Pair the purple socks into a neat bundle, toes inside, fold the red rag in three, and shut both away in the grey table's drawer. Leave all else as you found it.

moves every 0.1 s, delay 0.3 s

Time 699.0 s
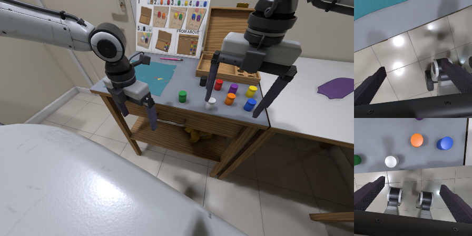C550 R539563315500600500587500451128e588507259 L464590323500600500587500451128e394501306 E529550

hold
E489500
E464500
E433500
E410500
E405500
E423500
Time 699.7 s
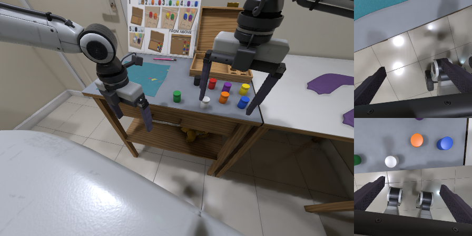C550 R532563318500600500591500459128e585507266 L456590320500600500591500459128e388501297 E524550

hold
hold
hold
hold
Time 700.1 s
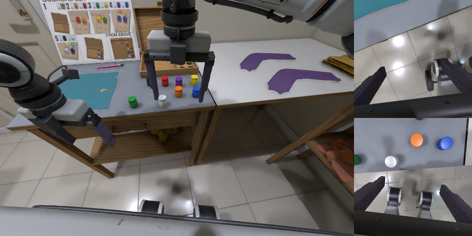C550 R498563324500600500600500495128e567507296 L427590298500600500600500495128e371501252 E502550

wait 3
R500499500 L500499500
R500493500e500493500 L500493500e500493500
R500485500e500485500 L500485500e500485500
R500478500e500479500 L500479500e500480500
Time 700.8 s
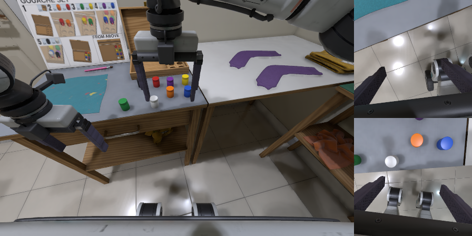C550 R494563324500600500600500499128e564507299 L424590295500600500600500499128e371501246 E500550

R500475500e499477499 L500475500e500478499
R500475500e499477499 L500475500e500478498
R500479500e500480500 L500478500e500480499
R500481500e500481500 L500481500e500480500
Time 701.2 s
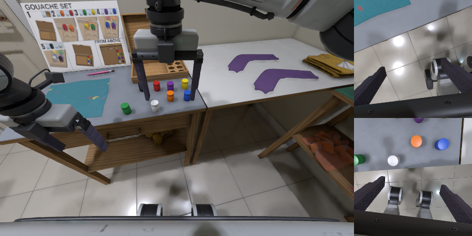C550 R494562324500600500600500499128e564508298 L424589295500600500600500499128e371502246 E500550

R500482500e500481500 L500482500e500481501
R500486500e501483501 L500486500e500481502
R500493500e501490501 L500493500e500488502
Le500496501
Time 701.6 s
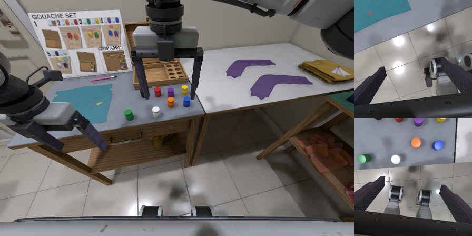C550 R494561324500600500600500499128e563507298 L424588295500600500600500499128e371502246 E500550

hold
L500500500
hold
hold
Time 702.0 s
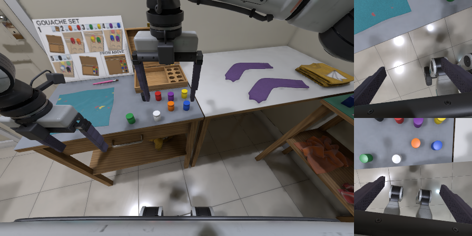C550 R494563324500600500600500499128e564507299 L424590295500600500600500499128e371501246 E500550

B493500500
B480500500
B465500500
B453500500
B446500500
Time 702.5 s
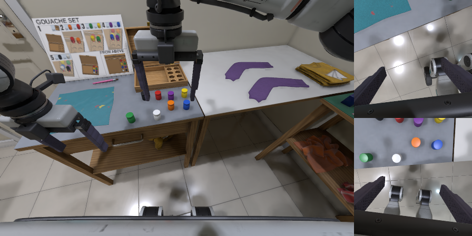C550 R494563324500600500600500499128e564507299 L424590295500600500600500499128e371501247 E500550

B443500500
B443500500
B448500500
B458500500
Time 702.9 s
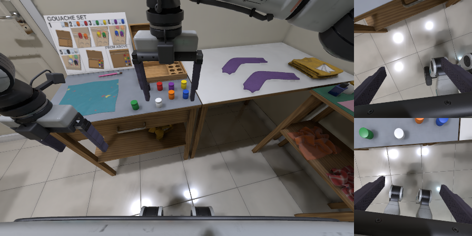C550 R494563324500600500600500499128e564507302 L424590295500600500600500499128e371501250 E500550

B471500500
B486500500
hold
hold
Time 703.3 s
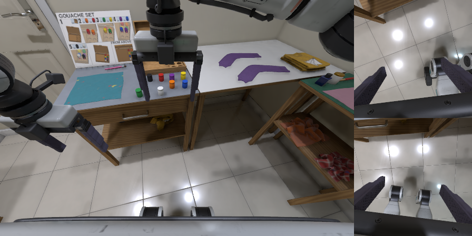C550 R494562324500600500600500499128e564507301 L424590295500600500600500499128e371501248 E500550

hold
hold
hold
hold
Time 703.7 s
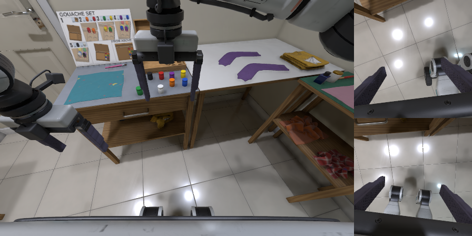C550 R494562324500600500600500499128e564507298 L424590295500600500600500499128e371501246 E500550

hold
R498500498499501501500
R494500496498501503500
R490501493498502505500e503497499
R486501489496503507500e505494497
R483499486495505509500e506496498
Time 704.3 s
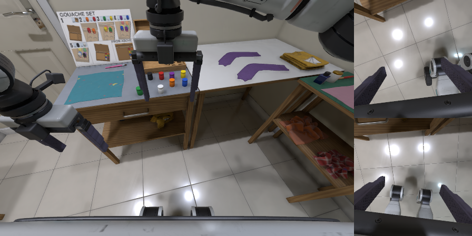C550 R493563323499600499600501498128e564507299 L424590295500600500600500499128e371501246 E500550

R480497484493506511500e507497498
R476495481491507513500e508495497
R473493478490509514500e509495497
R471490476488512515500e510495497
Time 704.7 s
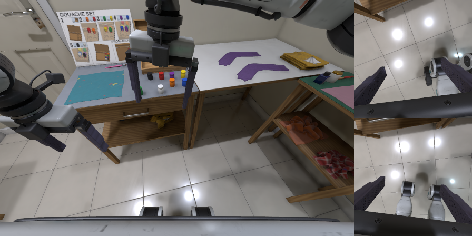C550 R486563318487599493599513492128e565506298 L424590295500600500600500499128e371501246 E500550

R469485476485514517500e512494496
R468480477483516517500e512495496
R467475479481518517500e513494495
R467470484479521518500e514494494
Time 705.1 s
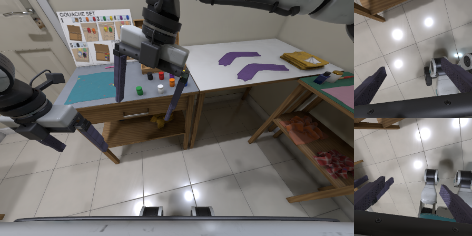C550 R474559308464591481591531473128e569504297 L424590295500600500600500499128e371501246 E500550

R469466490476524518500e515494494
R472462498473526518500e516494493
R476460508472529517500e516494492
R482461519470531516500e516495492
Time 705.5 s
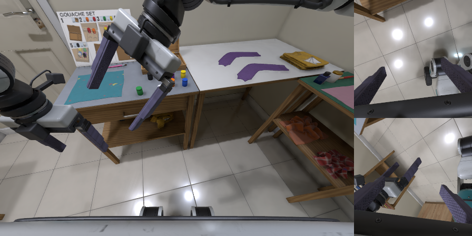C550 R460547300434570473568539438128e574500294 L424590295500600500600500499128e371501246 E500550

R489464531468533516500e516495492
R498470542467535515500e517495491
R508478551466537514500e517496491
R520487559465539513500e517495490
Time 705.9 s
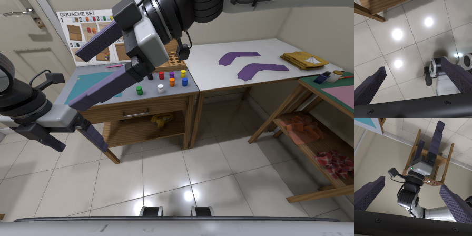C550 R450530306410540485523514404128e581497291 L424589295500600500600500499128e371501246 E500550

R533498564465541512500e517496489
R547508566466542512500e518497488
R564520567464545511500e521498487
R575525558467545511500e522500487
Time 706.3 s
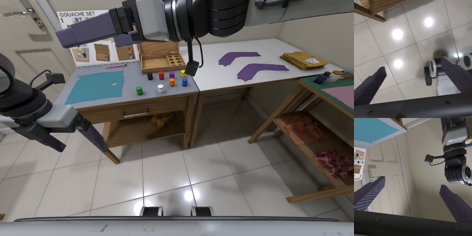C550 R456522329405522524469462413128e588495286 L424590295500600500600500499128e371501246 E500550

R584533546468544509500e522502487
R590537533469543509500e523504486
R594540519470542508500e523506485
R593541504471541507500e523508485
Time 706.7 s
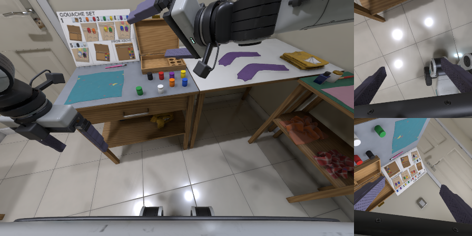C550 R485531355432532567440423476128e597494281 L424590295500600500600500499128e371501246 E500550

R588541488472538506500e523509484
R581539475472534505500e522510483
R571536465472531504500e520511484
R560532457473527503500e518512485
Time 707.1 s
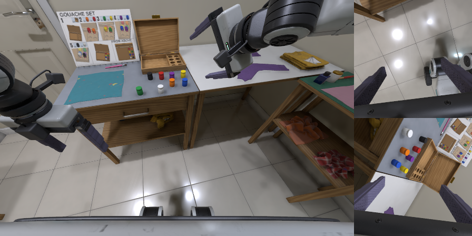C550 R526549360473559576458422546128e608497274 L424590295500600500600500499128e371501246 E500550

R549528452474523503500e517512485
R540522450475520503500e515511486
R532517450477517503500e513511487
R525512453479514502500
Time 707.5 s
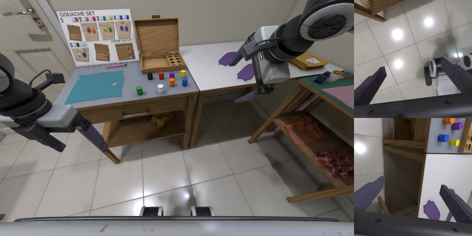C550 R558566340499588548497452588128e619504264 L424589295500600500600500499128e371501246 E500550

R519508457482511502500
R514505463484508502500
R510503469487506502500
R507501476490504501500
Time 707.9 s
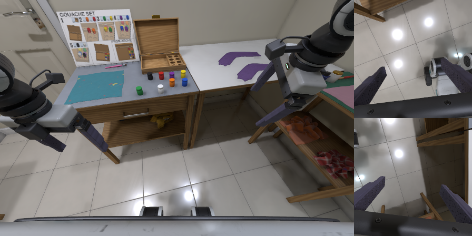C550 R568572321502598521517479596128e624508260 L424590295500600500600500499128e371501246 E500550

R505500483493503501500
R503500490495502500500
hold
hold
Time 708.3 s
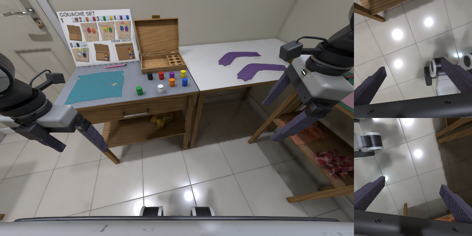C550 R573573308500600503526497597128e627511255 L424590295500600500600500499128e371501246 E500550

hold
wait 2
R500500501
hold
hold
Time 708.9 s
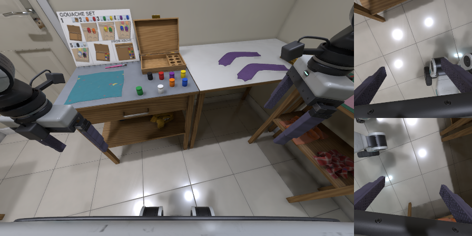C550 R573573307500600500527500596128e627511255 L424590295500600500600500499128e371501246 E500550

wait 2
L499500500
L496501501501500500500
L492502502502499501500
L488502503e496503492
L485503503502499501500e496504490
L483504504503498501500e494508488
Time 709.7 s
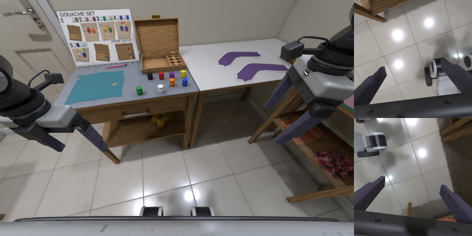C550 R573573307500600500527500596128e627511255 L423590295500600501600500499128e370502246 E500550

L482505503503498501500e493510486
L481507503503499502500e493513487
L480509503503499502500e493516488
L481511503503500501500e492518486
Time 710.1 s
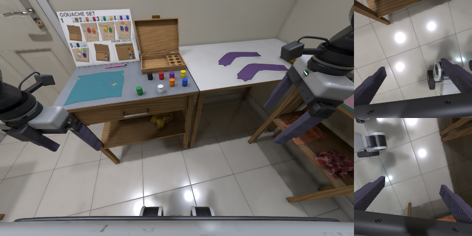C550 R573573307500600500527500596128e627511255 L416591297498600505600501502128e368505241 E500550

L482513503504501501500e493520486
L485515503504502502500e493523488
L489517504503502502500e493527492
L492519505503504501500e495530495
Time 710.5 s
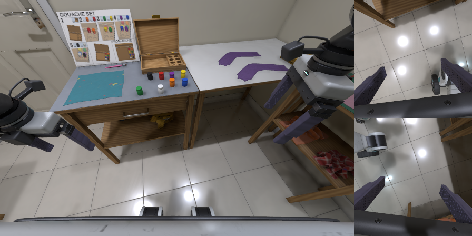C550 R573573307500600500527500596128e627511255 L408596298497600510600503502128e364512235 E500550

L497521506503506501500e496532498
L503521508503507502500e497532503
L508522510503509502500e498533507
L512521512503511502500e500531511
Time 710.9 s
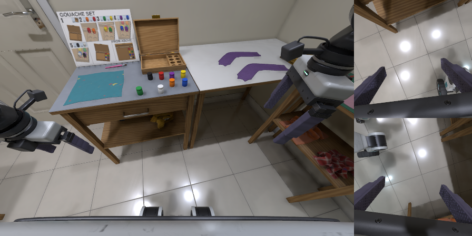C550 R573573307500600500527500596128e627511255 L403604300496599515600504497128e361524231 E500550

L517519515504513503500e503529516
L522516519505515504500e505528521
L525514519505516505500e507523525
L526511520506517506500e509519527
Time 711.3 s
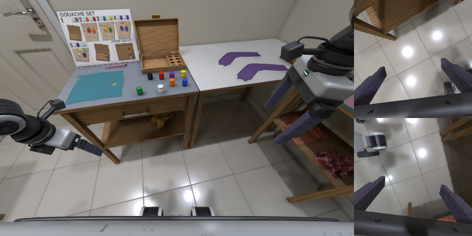C550 R573573307500600500527500596128e627511255 L407613305496598520598507483128e361538234 E500550

L528508522506518507500e509515529
L528504522507518508500e512512531
L527500523508519510500e512505532
L526498522508519510500e514501532
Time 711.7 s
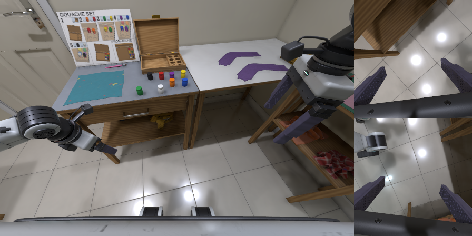C550 R573573307500600500527500596128e627511255 L418619314494595529590518460128e364549245 E500550

L524495522508518511500e513499530
L522493521508517511500e514495529
L520490520509516512500e513492527
L518489519509516512500e514490525
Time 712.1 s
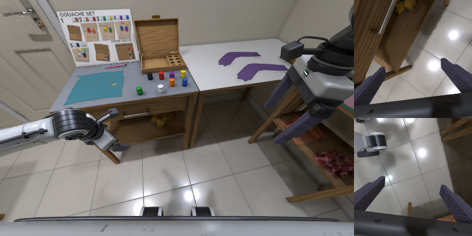C550 R573573307501600500527500596128e627511255 L430618324490590542571536439128e370552259 E500550

L516489518508515512500e513488523
L513488516508513511500e512488519
L511488514507511510500e511486517
L509489512507509509500e510486515
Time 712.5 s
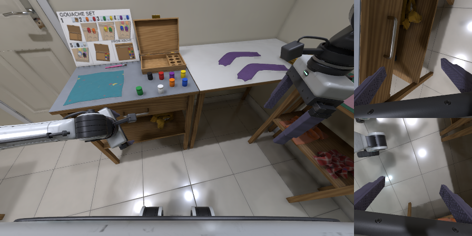C550 R573573307501600500527500596128e627511255 L439614333487581557546556431128e376549271 E500550

L507490511506508509500e508489512
L506491509505507507500e507491509
L504493507504505505500e504492506
L503495504503504504500e504496504
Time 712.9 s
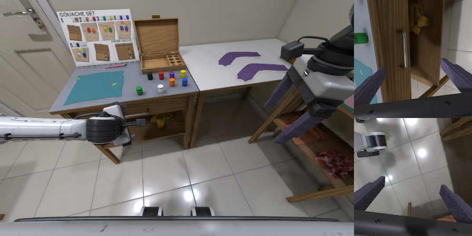C550 R573573307501600500527500596128e627511255 L444609339485572568525569432128e382543279 E500550

L502497502e504498503
hold
hold
L499499500500500500500
